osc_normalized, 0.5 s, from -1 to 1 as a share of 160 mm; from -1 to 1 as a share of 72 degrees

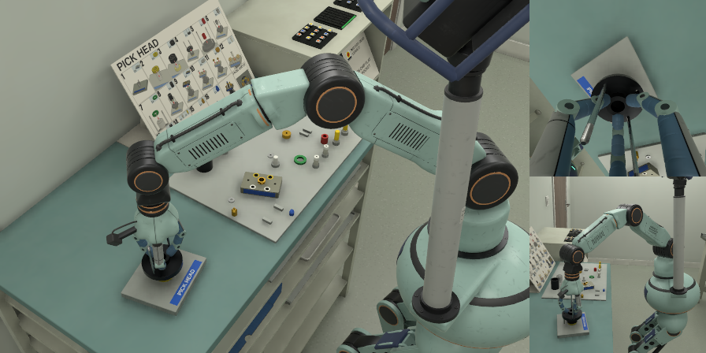R 370 502 84, 0 2 -100, 78 -63 -1, 25, tips 0 -21 146, 18 12 146, -17 10 145. Base. Camera -285 889 1041, 49 -52 -70, -72 -69 1

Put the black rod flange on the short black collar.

[0.000, 0.003, -0.031, 0.000, 0.000, 0.000, 0.85, 0.000, 0.000, 0.000, 0.000, 0.000, 0.000, 0.000, 0.000, 0.000, 0.000, 0.000, 0.000]
